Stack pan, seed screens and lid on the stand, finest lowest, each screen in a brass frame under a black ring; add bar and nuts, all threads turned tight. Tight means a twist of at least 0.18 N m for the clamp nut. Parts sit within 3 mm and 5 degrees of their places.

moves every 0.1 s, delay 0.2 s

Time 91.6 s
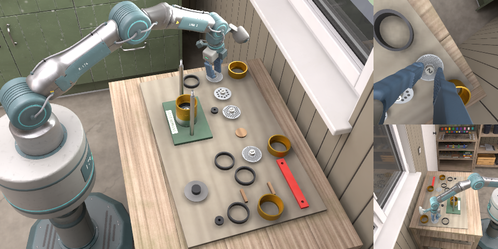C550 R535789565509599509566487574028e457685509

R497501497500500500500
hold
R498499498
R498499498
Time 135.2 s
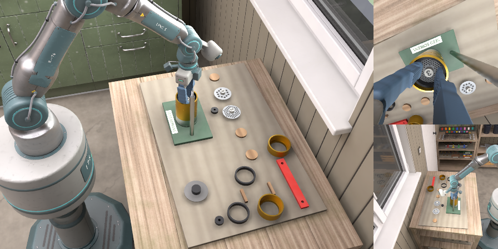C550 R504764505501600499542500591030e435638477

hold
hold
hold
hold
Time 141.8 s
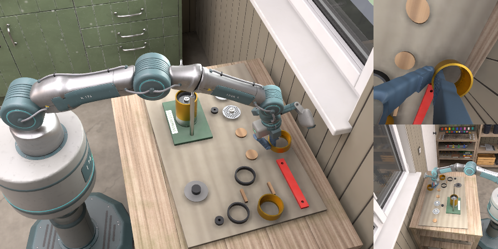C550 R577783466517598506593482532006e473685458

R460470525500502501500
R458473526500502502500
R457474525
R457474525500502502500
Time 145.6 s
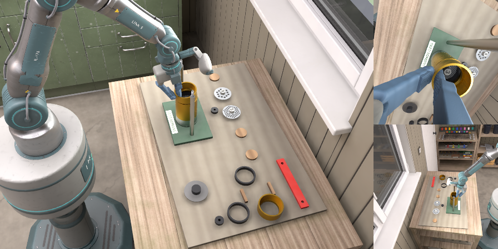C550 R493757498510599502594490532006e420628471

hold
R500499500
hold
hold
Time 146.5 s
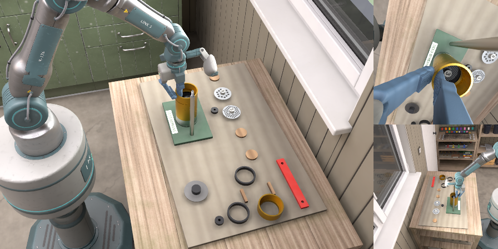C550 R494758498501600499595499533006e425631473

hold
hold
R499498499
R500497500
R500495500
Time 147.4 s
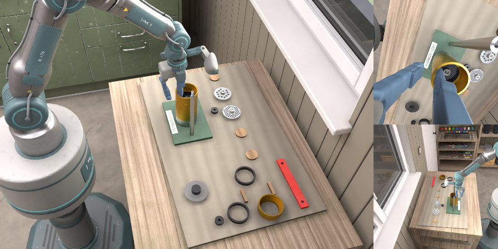C550 R495755499501600499595499533028e424631473

R503476500500499500500
R509475501500497500500
R521481504500495500500
R532490506501493499500
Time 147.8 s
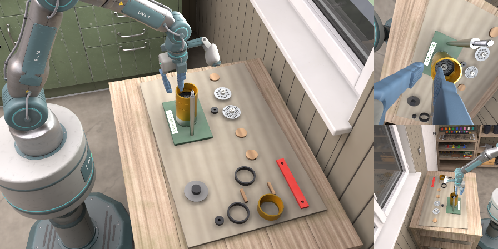C550 R497745499501600499594499534028e420628471

R542500508501491498500
R548506509502489497500
R550513510502488497500
R549518510502488496500
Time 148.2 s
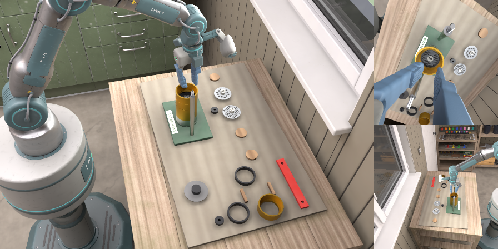C550 R510743502502600500590498544028e427632473

R545525511503489496500
R541531511503489496500
R536537511503489496500
R532541512503489496500
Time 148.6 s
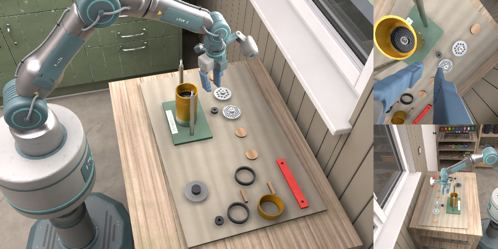C550 R531752506506600504581493558028e443644476

R529544511502490497500
R526545510502491498500
R519542508502493498500
R512536505501496498500
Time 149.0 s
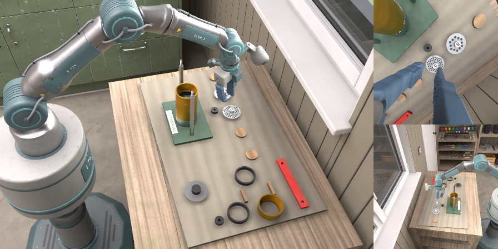C550 R544770511508599508571489570028e456659479

R506526502
R502518500500499499500
R500509499
hold
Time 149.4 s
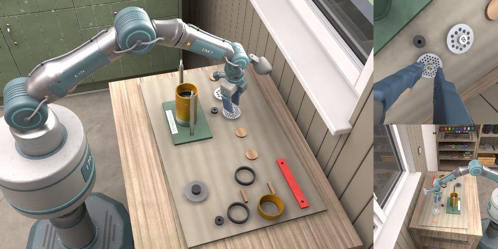C550 R549784513508599509567488573028e463672482

hold
hold
hold
R499505499501500500500
R499511499
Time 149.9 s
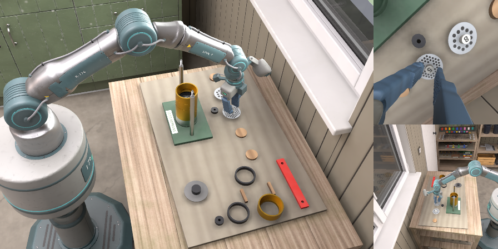C550 R549786513509599509566487574028e464673482

R499513499
R499509499500500500481
R498505498
R498501498
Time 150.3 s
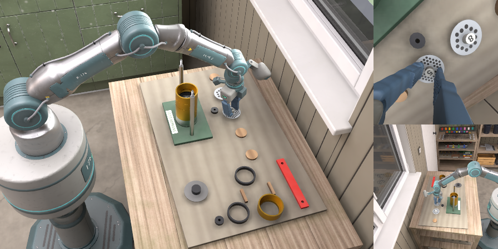C550 R549790513509599510566487574028e465675482

R498499498
R498499498
R498499498
hold
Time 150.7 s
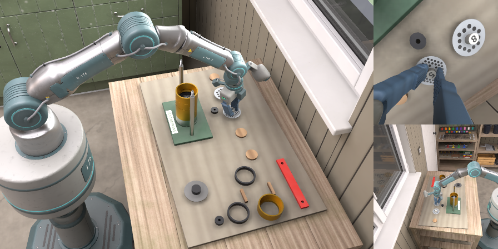C550 R549792513509599510566487574019e466676482

hold
R498490499
R497480498
R493468498
R488462496499500501500
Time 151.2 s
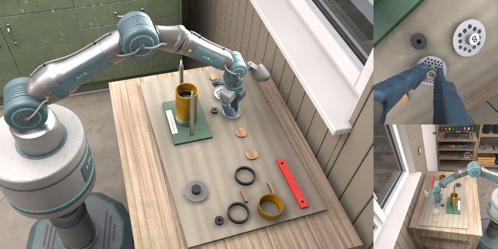C550 R548790513509599510566487574019e464673481

R481456495
R477453494498500502500
R473452493497499503500
R472453493497499504500
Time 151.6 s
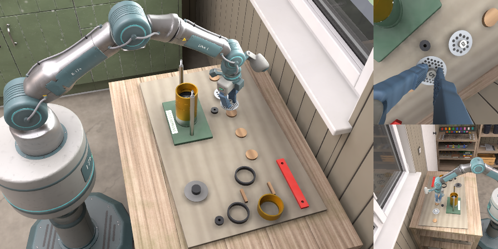C550 R544776512508599509566488574019e459664480

R469455492497500504500
R466457491496500504500
R461462491496500504500
R456468490496500504500
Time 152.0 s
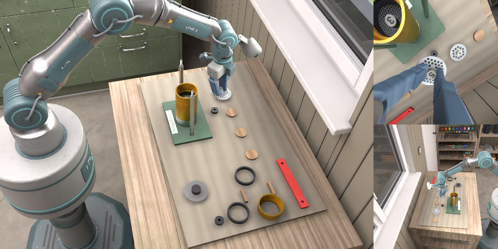C550 R533757509504600505566493574019e448650478

R454477489496500503500
R455486489497500503500
R462498491
R471507493
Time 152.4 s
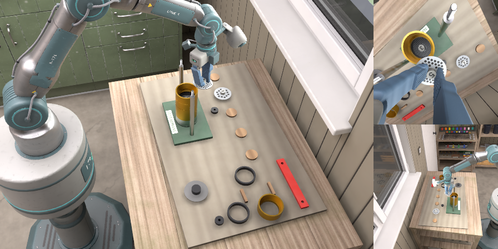C550 R514743505500600499567501575019e431635475

R483513496
R492513498
R498508499
R499502499
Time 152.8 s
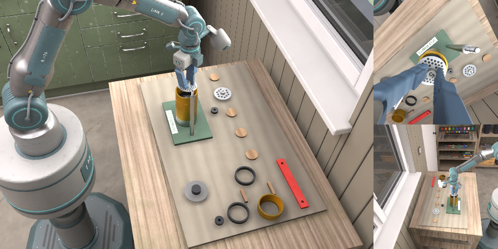C550 R504747503498600498567502575019e428633474

hold
hold
hold
R499501499
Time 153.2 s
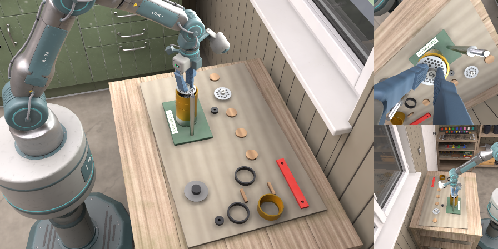C550 R504748503498600498567502575019e428633474

R499503499500501500500
R499505500
R499504500
R499504500
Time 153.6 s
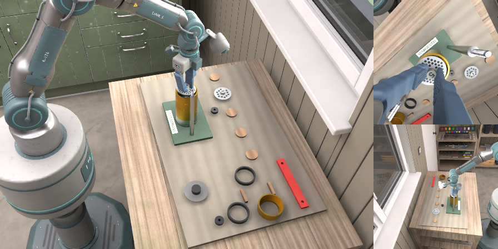C550 R504750503498600498567503574019e429634474

R500503500
R500504501
R500504500501500500500
R499504499
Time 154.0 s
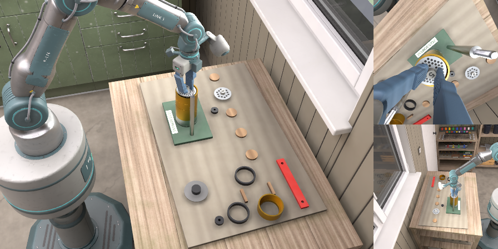C550 R504752503498600498567502574019e430634475

R499504499501500499500
R499505499501500499500
R499505499502500499500
R500504499502500498500
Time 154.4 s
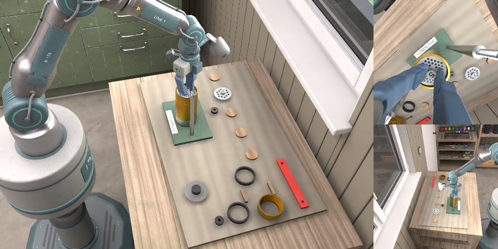C550 R504754503499600499567501574019e431635475

R500504499
R499504499501500499500
hold
hold
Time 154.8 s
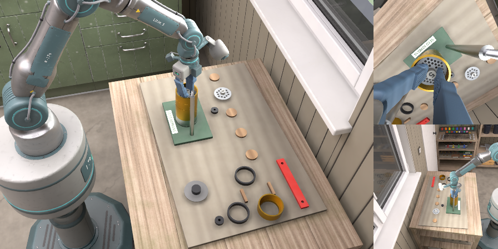C550 R504757503501600501567499574019e431635475

hold
R499498500
R499498500500500500510
R499498500500500500503
hold
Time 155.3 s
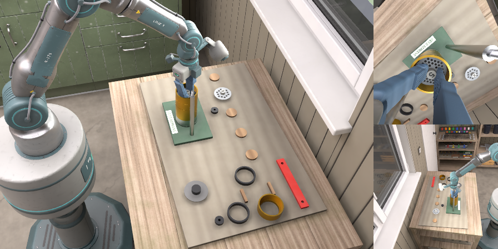C550 R504757503501600502567498574019e431635475

R499496499
R499494499
R499489499
R499484500
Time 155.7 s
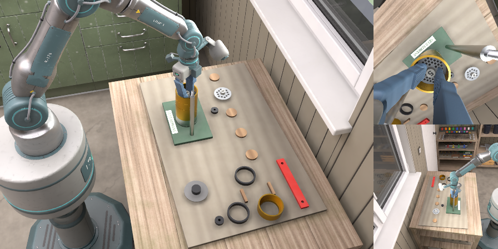C550 R504757503501600502567498574022e431635475

R499480500
R499478499
R503475497500499499500
R507474494
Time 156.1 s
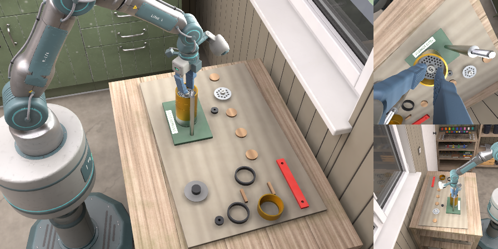C550 R504749504501600502567498574022e428633474

R516479488500497500500
R526487482500496500497
R534497474500494500500
R537504469500494500500
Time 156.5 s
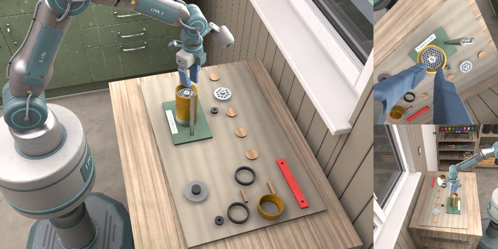C550 R509741501501600502565498576022e427632472

R535511464500494500500
R532517461500494499500
R528521460500495499500
R526524460500496499500
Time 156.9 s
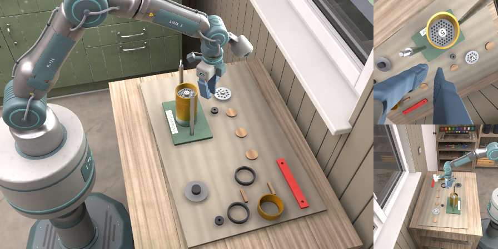C550 R526745485500600502557498582019e440640467

R525526460500496499500
R524527460500496499500
R523526460500495499500
R523527460499495499500
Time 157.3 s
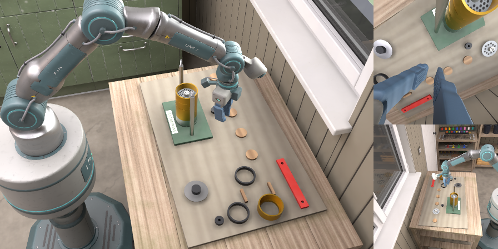C550 R536755471500600503553497585019e448646462

R523528460499496499500
R522529461500496499500
R521530463500496499500
R520531465500497499500
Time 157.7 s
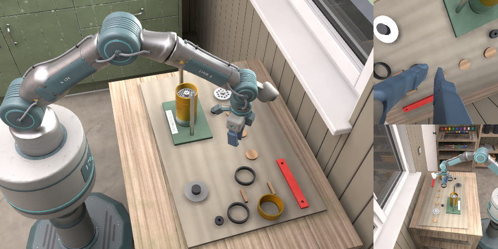C550 R547769452500600503546497589019e460660452

R516532473499497499500
R510531481
R505524491
R501517497
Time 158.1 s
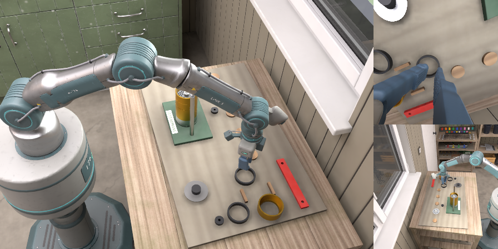C550 R553781441500600503542497591019e467671447

R500508500
hold
hold
hold
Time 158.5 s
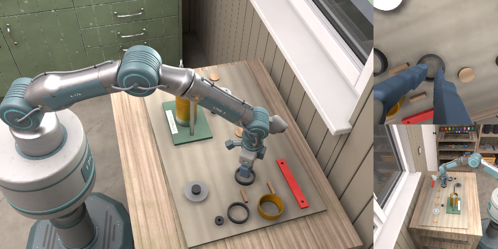C550 R554788439501600503542497591019e469677445

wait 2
R498498501
R498498502
hold
R499499501
hold
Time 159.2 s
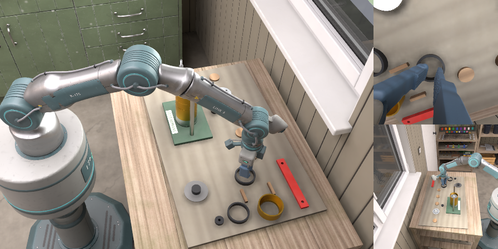C550 R554787439501600503542497591019e469676445

hold
R499505500
R498512500
R498513500
R499509501500499500518
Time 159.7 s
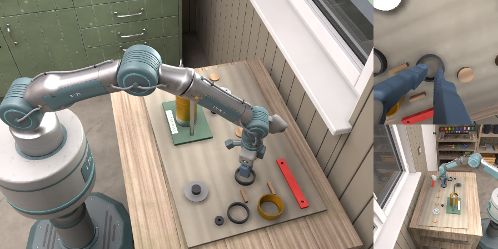C550 R554788439501600503542497591019e470677445

R499505501
hold
R499500501
R500500502
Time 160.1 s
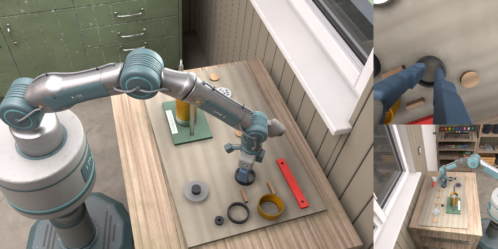C550 R554793440501600503542497591030e471679445

hold
hold
R499500501501500499500
hold
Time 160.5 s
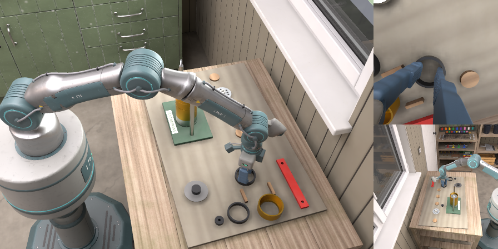C550 R554793440501600502542498591031e471680446

hold
hold
R498491502
R496480505
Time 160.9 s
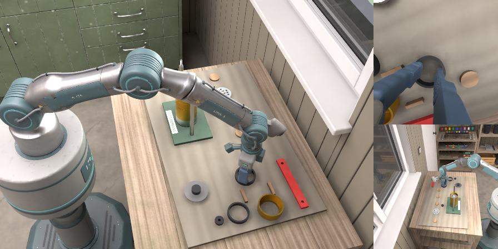C550 R554793440501600502542497591031e471680445

R492468513
R487464522500500500500
R482462532499500501500
R479464538498500501500
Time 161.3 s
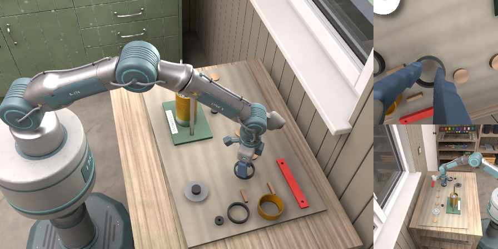C550 R552784443502600503542497591031e468674447

R477466542498500501500
R476467542498500502500
R476468542498500502500
R475470543498500502500
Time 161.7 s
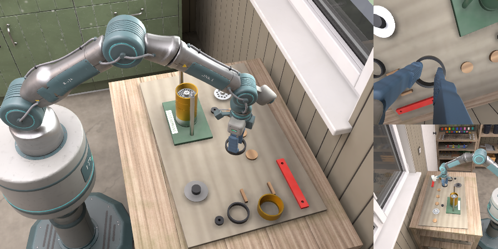C550 R543768461500600500542500591031e458657458

R474471543498500502500
R474471542498500502500
R473471542498500502500
R471472542498500502500
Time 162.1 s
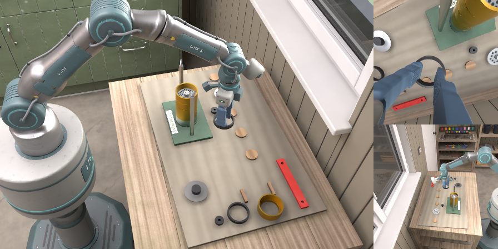C550 R534758477499600497542504591031e452650465

R467474540498500502500
R464476537498500502500
R459480530
R456486523499500501500
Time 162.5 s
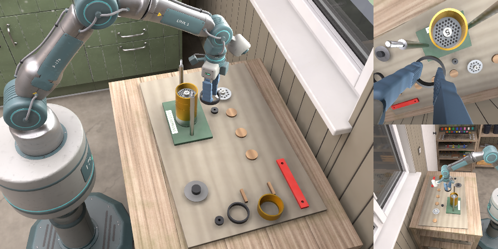C550 R522747494497600493542508591031e442643473

R461496515
R470506510
R483513505
R493515501
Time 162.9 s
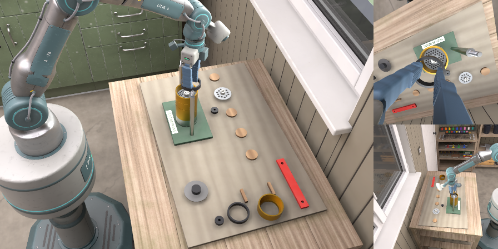C550 R505744504496600491542510590031e429634476

R498509499
hold
hold
hold
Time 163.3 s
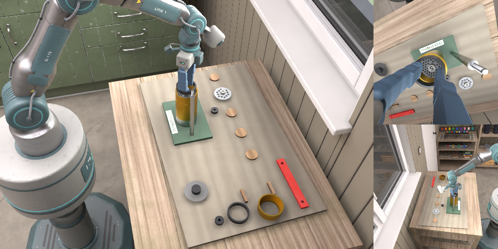C550 R503748505495600491542510590031e430635477

R499499499
R500500498
hold
R499499498
hold
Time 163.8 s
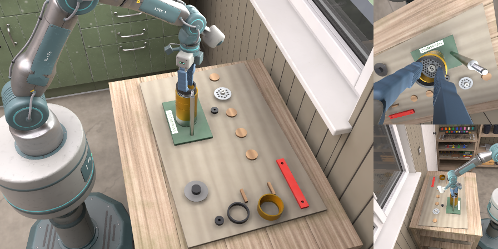C550 R503748504495600491542510590031e430635477

hold
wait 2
R499500499
R499502499
R499504499
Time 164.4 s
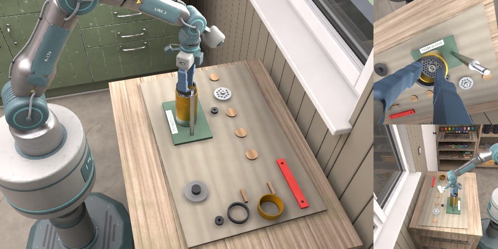C550 R503748504495600491542510590031e430635477

R499505499499500500500
R499505499
R500503501
R500502501
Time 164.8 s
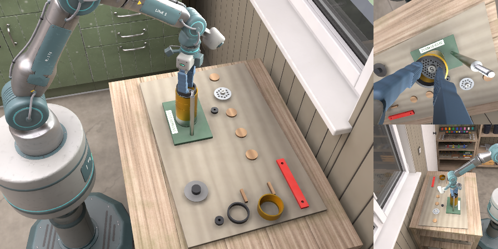C550 R503751504495599491542511590031e431636478

R500502501501500499500
R499504500502500499500
R499505499502500499500
R499506498502500499500
